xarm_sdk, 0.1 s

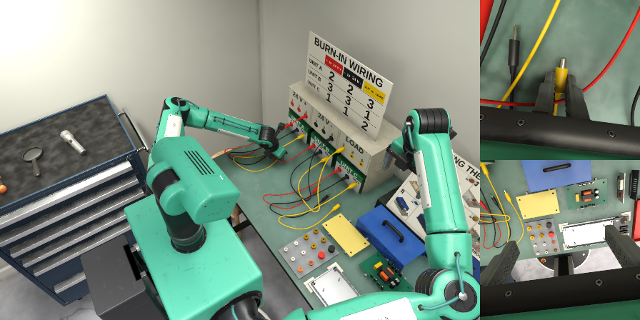R 644 -95 1216, 0 0 -100, 0 -100 0, 110. L 620 457 815, 40 8 -91, 20 -98 0, 14. Base. Camera 1 -417 2004, 29 60 -75, 86 -50 -7
right.set_servo_cartesian([643.9, -94.7, 1216.0, 179.9, 0.1, 0.0])
right.set_gripper_position(850)
left.set_servo_cartesian([619.7, 456.7, 815.1, -180.0, -24.4, 11.3])
left.set_gripper_position(105)
base.move(0.0, 0.0, 0.0)

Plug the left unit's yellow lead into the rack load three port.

right.set_servo_cartesian([644.8, -94.8, 1215.5, 179.9, 0.1, 0.0])
left.set_servo_cartesian([591.7, 450.3, 822.4, -180.1, -24.2, 11.3])
left.set_gripper_position(62)
base.move(0.2, 0.0, 0.0)
